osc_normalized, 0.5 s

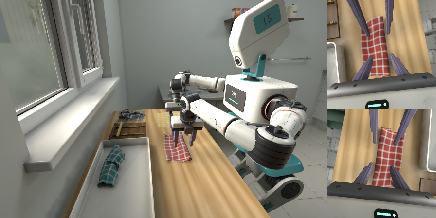R 415 -4 48, -1 37 -93, 100 2 0, 62. L 415 95 47, 1 -38 -93, -100 -2 -1, 62. Base. Camera 561 803 485, -7 -94 -34, -100 8 -1

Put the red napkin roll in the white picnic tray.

[-0.007, -0.004, -0.160, 0.000, 0.000, 0.000, 0.03, -0.002, 0.000, -0.159, 0.000, 0.000, 0.000, 0.02, 0.000, 0.000, 0.000]
